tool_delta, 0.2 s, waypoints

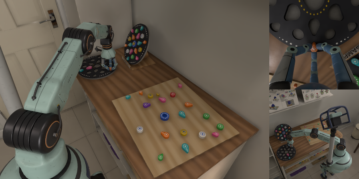R -194 688 1017, -1 100 2, 86 0 51, 15, tips 0 -15 146, 13 7 146, -14 8 145. Base. Camera 721, -3 66 75, 100 5 0

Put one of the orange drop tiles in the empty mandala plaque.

R500500503500500500485t500513493i483489490m515491491 B500500500
